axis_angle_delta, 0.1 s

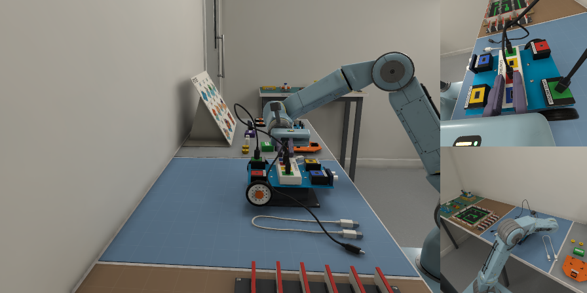R 526 -13 109, 0 94 -33, 100 0 1, 16. Base. Camera 609 837 376, 9 -95 -29, -100 -9 -1

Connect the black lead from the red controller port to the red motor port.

position: -2.2 -0.1 2.6; rotation: -0.63 -0.21 0.74 6.0
base: 0.0 0.0 0.0
